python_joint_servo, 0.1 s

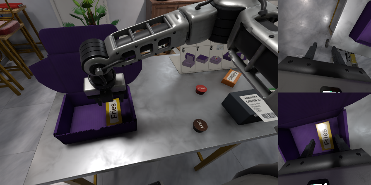R joints 99 15 -104 105 -99 78 -84, 419 -6 93, 25 -2 -97, -8 -100 0, 66. L joints 130 81 -121 129 -80 94 -134, 317 320 162, 0 0 -100, 0 -100 0, 50. Torso joints 364. Base. Camera 117 -23 437, 66 -20 -73, -28 -96 0
right.servo_j([1.735, 0.265, -1.817, 1.835, -1.723, 1.356, -1.466])
right.gripper.move(0.066)
left.servo_j([2.267, 1.419, -2.103, 2.248, -1.396, 1.634, -2.333])
left.gripper.move(0.050)
torso.move(0.364)
base.move(0.000, 0.000, 0.000)

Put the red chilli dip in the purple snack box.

right.servo_j([1.796, 0.343, -1.765, 1.873, -1.641, 1.407, -1.512])
right.gripper.move(0.068)
left.servo_j([2.268, 1.417, -2.103, 2.248, -1.395, 1.634, -2.332])
